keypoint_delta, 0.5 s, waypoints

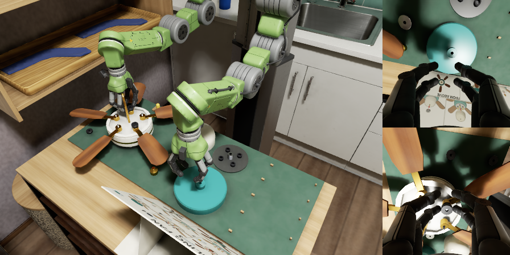R -269 677 833, 0 100 0, 46 0 89, 20, tips 19 -18 147, 18 18 147, -18 21 147, -18 -19 147. L -20 647 495, 0 100 0, 92 0 -40, 31, tips 19 23 146, 18 -24 147, -18 -23 146, -18 24 147. Base. Camera 786, -2 69 72, 100 3 0

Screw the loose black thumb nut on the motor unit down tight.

R514500510498500532502500468t500521490i500470485m500469485r500531484 L500500500504500499496500502t500499500i500500500m500500500r500500499 B500500500
